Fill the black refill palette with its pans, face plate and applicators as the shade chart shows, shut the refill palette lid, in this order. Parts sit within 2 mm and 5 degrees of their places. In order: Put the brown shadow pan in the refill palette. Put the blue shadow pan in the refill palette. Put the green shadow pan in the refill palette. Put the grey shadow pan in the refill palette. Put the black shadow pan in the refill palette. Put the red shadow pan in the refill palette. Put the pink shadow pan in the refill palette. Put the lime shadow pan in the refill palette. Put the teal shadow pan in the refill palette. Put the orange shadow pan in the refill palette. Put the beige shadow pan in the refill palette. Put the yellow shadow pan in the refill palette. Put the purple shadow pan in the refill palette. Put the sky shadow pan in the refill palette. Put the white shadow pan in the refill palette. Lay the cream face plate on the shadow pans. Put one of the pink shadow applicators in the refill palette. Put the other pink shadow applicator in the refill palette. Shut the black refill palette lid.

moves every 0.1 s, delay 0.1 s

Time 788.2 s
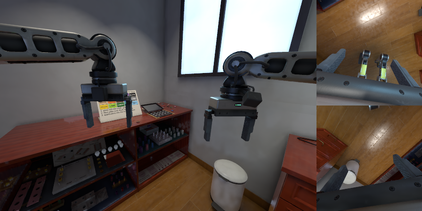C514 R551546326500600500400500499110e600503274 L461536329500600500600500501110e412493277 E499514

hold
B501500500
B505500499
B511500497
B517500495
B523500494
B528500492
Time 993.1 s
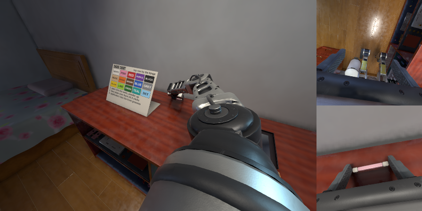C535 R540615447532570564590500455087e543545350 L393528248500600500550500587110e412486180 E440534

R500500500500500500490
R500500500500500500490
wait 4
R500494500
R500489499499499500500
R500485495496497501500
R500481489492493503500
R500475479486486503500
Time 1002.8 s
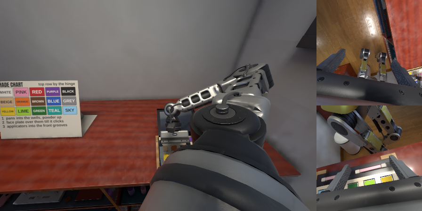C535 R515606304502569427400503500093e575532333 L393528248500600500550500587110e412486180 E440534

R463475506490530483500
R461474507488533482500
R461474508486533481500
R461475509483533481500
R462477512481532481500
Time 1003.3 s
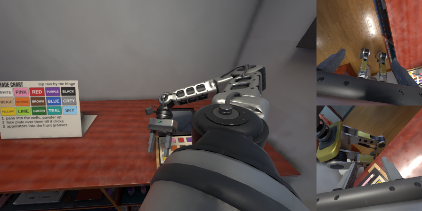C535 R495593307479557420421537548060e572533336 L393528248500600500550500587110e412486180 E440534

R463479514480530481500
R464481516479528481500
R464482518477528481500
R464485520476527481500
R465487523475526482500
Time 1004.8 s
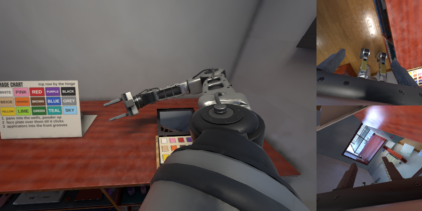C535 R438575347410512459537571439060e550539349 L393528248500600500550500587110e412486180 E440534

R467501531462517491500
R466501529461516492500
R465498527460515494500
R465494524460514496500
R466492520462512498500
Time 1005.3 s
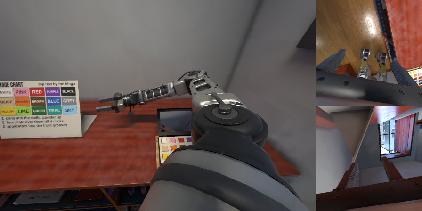C535 R420576364402505482518503402060e536542352 L393528248500600500550500587110e412486180 E440534

R468490515466509500500
R476491510476506501500
R485493505485504501500
R494496502493502500500
hold
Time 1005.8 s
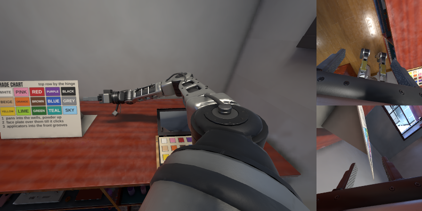C535 R405571371400500496503451413060e524545353 L393528248500600500550500587110e412486180 E440534

hold
hold
R495500501
R490500501
R482500501
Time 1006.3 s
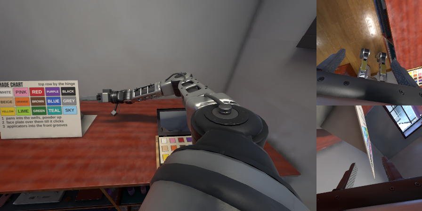C535 R404571372400500497503450413060e523545353 L393528248500600500550500587110e412486180 E440534

R477500502
R474500501
R475500500
R480500499
R487500500
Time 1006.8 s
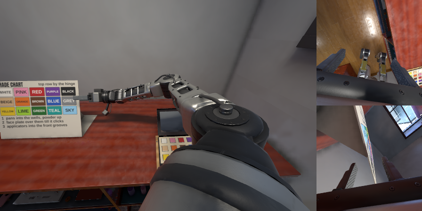C535 R392571372400500496503450413060e511546352 L393528248500600500550500587110e412486180 E440534

R494500500
hold
hold
R500500500500500500460
R500500501500500500460
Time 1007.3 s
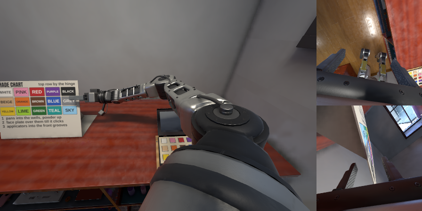C535 R389571372400500496503450413060e507546351 L393528248500600500550500587110e412486180 E440534

R500500500500500500460
R500500500500500500480
hold
hold
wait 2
R501498500
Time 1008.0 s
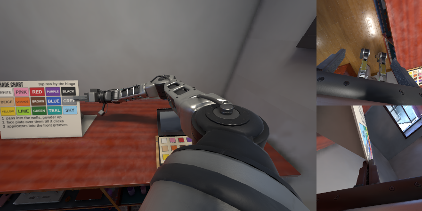C535 R389571372400500496503450413003e507546351 L393528248500600500550500587110e412486180 E440534

R502495501
R507492501
R514492500e514493504
R522494501e523495504
R529496501e528497504
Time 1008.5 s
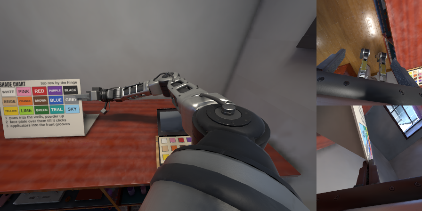C535 R393569372400502497502450413003e511544352 L393528248500600500550500587110e412486180 E440534

R534497501
R536498501
R537498502
R538498502
R538498501
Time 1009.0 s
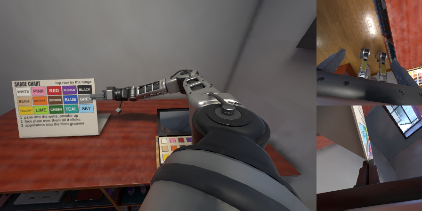C535 R413569373400502496502450413003e529541353 L393528248500600500550500587110e412486180 E440534

R537498501
R537498502
R538498502
R538498502
R538498502
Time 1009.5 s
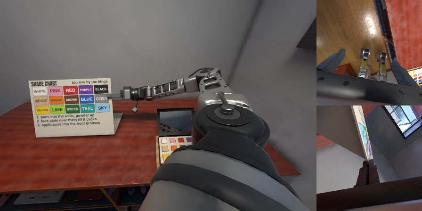C535 R434568374400502496502450413003e547539349 L393528248500600500550500587110e412486180 E440534

R538499502
R537499501
R537498501
R538498502
R538498502e523496486
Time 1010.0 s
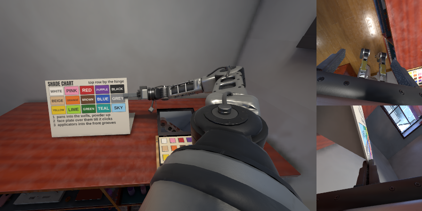C535 R455568375400502496502450413003e563536343 L393528248500600500550500587110e412486180 E440534

R537498502e522498485
R534498502
R530499501
R523502501
R516504501
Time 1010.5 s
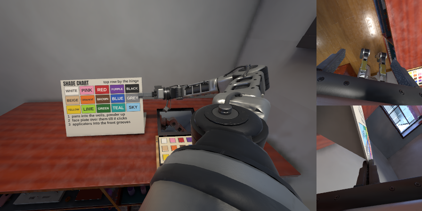C535 R473568375400502496502450413003e573533334 L393528248500600500550500587110e412486180 E440534

R508505500
R503506500
R500504500500500501500
hold
hold
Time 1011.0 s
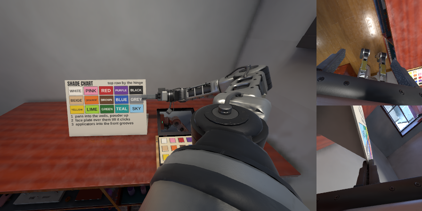C535 R476571375400500497503450413003e574533334 L393528248500600500550500587110e412486180 E440534

R499500500500500499540
R499500500500500499540
R500501500500500500540
R500501500500500500514
R501500500
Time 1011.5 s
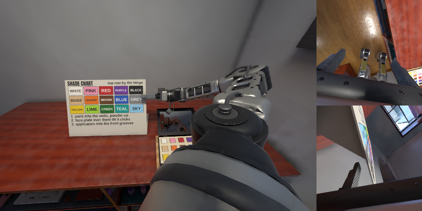C535 R476571376400500497503450413044e574533334 L393528248500600500550500587110e412486180 E440534

R506500500
R514500501
R526501501
R535502502500500499500
R542506504501500496500
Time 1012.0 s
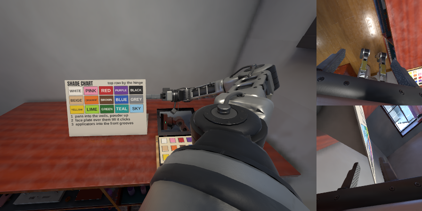C535 R485571376400500497502450413046e577531331 L393528248500600500550500587110e412486180 E440534

R546510507502501493500
R550512507501502491500e512490484
R553511506499504489500e511489485
R554509506497505488500e510486484
R554508505495506488500
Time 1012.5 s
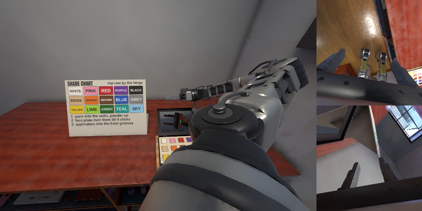C535 R512577379401516502490451414046e583526323 L393528248500600500550500587110e412486180 E440534

R555507504494508488500
R555506503492510487500
R555505502490512487500
R555506501488514488500
R556508500485517489500
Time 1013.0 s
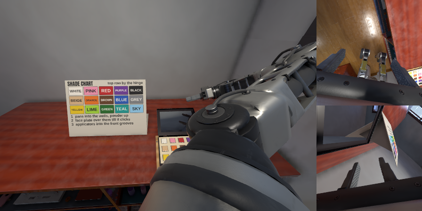C535 R542580381410540515463444426046e586516316 L393528248500600500550500587110e412486180 E440534

R554510501483519489500
R545514503481519491500
R532519505479518494500
R509525508479512496500
R488528511480505499500e486516528
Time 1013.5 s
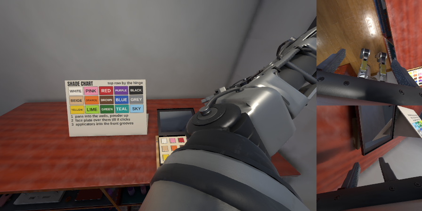C535 R566588382425562524434433467046e583510316 L393528248500600500550500587110e412486180 E440534

R474526511484500501500
R469521508489497501500
R473518504495497501500
R479516503
R484513502
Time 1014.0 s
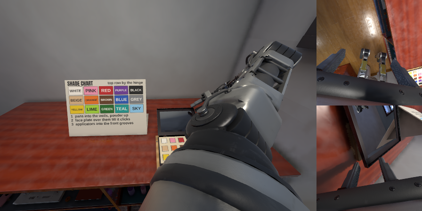C535 R553600386424564509435426481046e576517329 L393528248500600500550500587110e412486180 E440534

R488509502
R494505501
R498502500
hold
hold
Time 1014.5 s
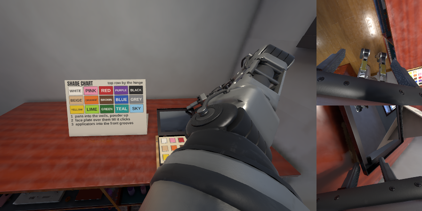C535 R548604387424564510435426481046e575519331 L393528248500600500550500587110e412486180 E440534

R501494499503500500500
R501488497508499501500
R501481493513496505500
R501475489517494508500
R502472486519492509500
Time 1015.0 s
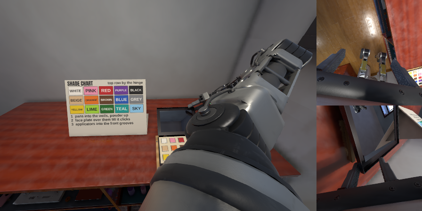C535 R549597385421559516440427468046e578516326 L393528248500600500550500587110e412486180 E440534

R503471483520491509500
R503473481520490508500e518501473
R503475479520489508500
R504477476520488507500
R504479474519488506500
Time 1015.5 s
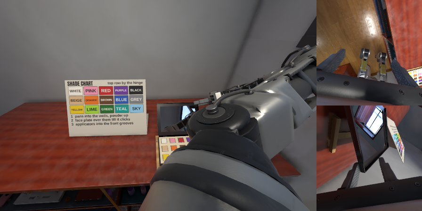C535 R550583375409538519460438432046e588515312 L393528248500600500550500587110e412486180 E440534

R504481472519488505500
R504483471520488504500
R503486469520487503500
R504489468520487502500e505498481
R504492467520487500500e501491487
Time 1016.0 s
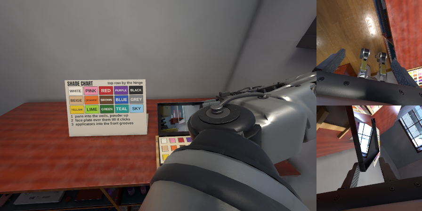C535 R552573359404526509483467407046e593516299 L393528248500600500550500587110e412486180 E440534

R504495467520487499500e497484491
R504498468520487500500e496486496
R504500471519488501500e497490498
R503503474519488504500e498496503
R502505476518487508500e499503508
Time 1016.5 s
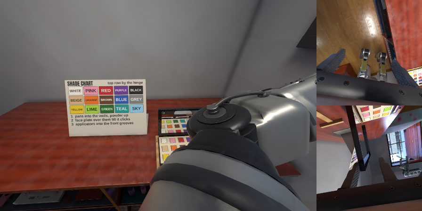C535 R555572342403524496506505400046e592510294 L393528248500600500550500587110e412486180 E440534

R501506478518486509500e499506512
R500507479518486508500e498504513
R499508479518486506500e499504510
R499510479519486505500e501506504
R498511480519486504500e500504505
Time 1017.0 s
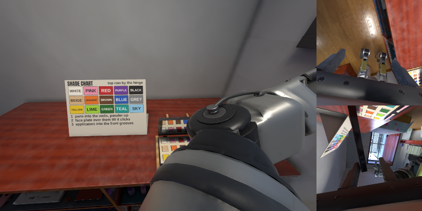C535 R555576329404515477527540413046e592512299 L393528248500600500550500587110e412486180 E440534

R497511481519486503500e496498510
R497513480519486502500e495495510
R498516479519486501500e496496507
R499519479520486500500e497496504
R499521479520486500500e496494505
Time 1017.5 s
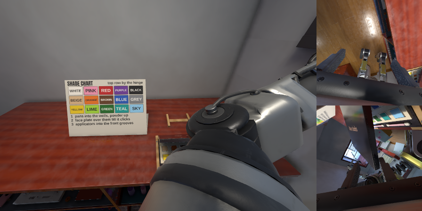C535 R554583318412523458545569443046e590511302 L393528248500600500550500587110e412486180 E440534

R499522481520487499500e497494503
R499523483520487498500e496493504
R499525485521488497500e493491508
R499526487520489496500e492490508
R499524489518490496500e496494503
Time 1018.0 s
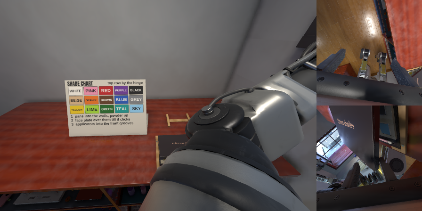C535 R553596308425544451557581485046e588507305 L393528248500600500550500587110e412486180 E440534

R499521492516491496500e498495500
R499516495513494497500e498496501
R499511497509496498500e498497502
R499509498507497498500e499499501
R499508498506497499500
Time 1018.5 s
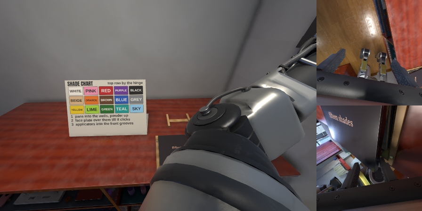C535 R553606305434560454562578512046e586505306 L393528248500600500550500587110e412486180 E440534

R501506499505497499500
R502505501505498499500e498497501
R504504502506499499500e497496502
R506502503506499499500e498496499
R507502503506499500500e499497498
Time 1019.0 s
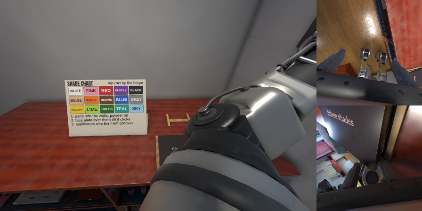C535 R554609305437566459563574523046e586504307 L393528248500600500550500587110e412486180 E440534

R505501503505500500500e500498498
R503501502503500500500e500498499
hold
hold
hold
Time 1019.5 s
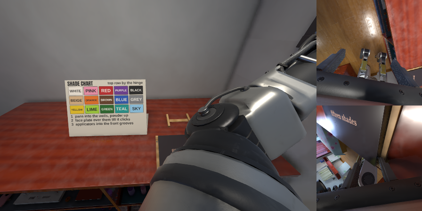C535 R556609306438568462563573528046e585503306 L393528248500600500550500587110e412486180 E440534

R503500501
R506499503
R509494506
R511487507e494491502
R510478506e487481505
R506470504e480474506
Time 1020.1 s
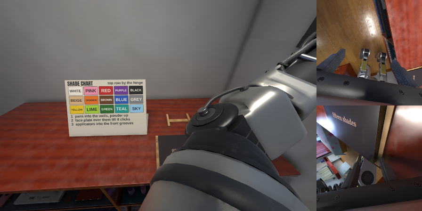C535 R560606308438568462563573528046e584501306 L393528248500600500550500587110e412486180 E440534

R502465501e476471506
R500465500e474472506
R500470500e476477506
R500477500e480484505
R499484500e486490504
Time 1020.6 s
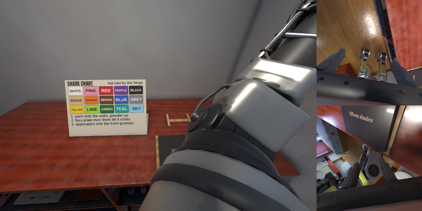C535 R562589309438569462563572529046e572487309 L393528248500600500550500587110e412486180 E440534

R500490500e491494504
Re496498503
hold
R500500500
hold
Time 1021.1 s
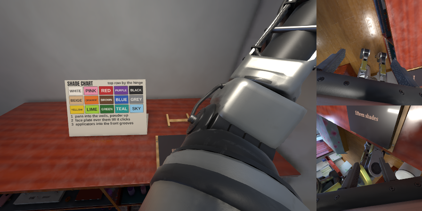C535 R562584309438568462563573528046e567483311 L393528248500600500550500587110e412486180 E440534

hold
hold
hold
hold
hold
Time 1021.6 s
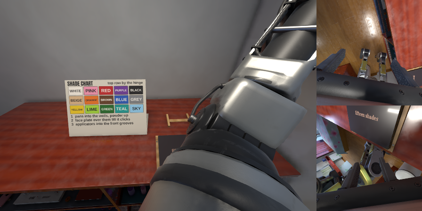C535 R562584309438568462563573528046e567483311 L393528248500600500550500587110e412486180 E440534

hold
hold
hold
hold
hold
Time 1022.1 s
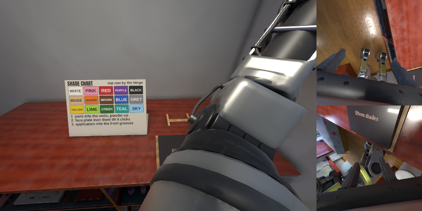C535 R562584309438568462563573528046e567483311 L393528248500600500550500587110e412486180 E440534

done
